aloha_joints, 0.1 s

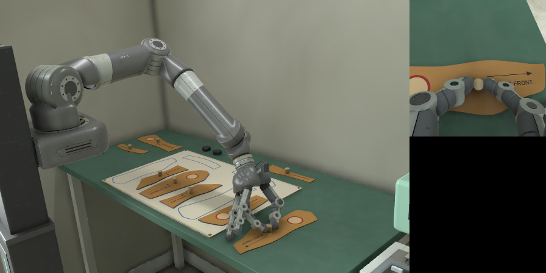R joints -22 83 -55 106 53 22 128, 471 -373 22, -12 -63 -77, -99 14 4, 13, tips 0 -19 175, 30 113 167, 0 18 178, -30 113 167. Torso joints 864. Base. Camera -289 -1217 660, 53 79 -31, 81 -58 -8
[-0.379, 1.456, -0.954, 1.857, 0.918, 0.385, 2.239, 0.08, 0.000, -0.019, 0.175, 0.030, 0.113, 0.167, 0.000, 0.018, 0.178, -0.030, 0.113, 0.167, 0.864, 0.000, 0.000, 0.000]

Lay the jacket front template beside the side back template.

[-0.382, 1.445, -0.960, 1.866, 0.913, 0.389, 2.233, 0.00, 0.000, -0.011, 0.173, 0.030, 0.105, 0.172, 0.000, 0.008, 0.174, -0.030, 0.105, 0.172, 0.864, 0.000, 0.000, 0.000]
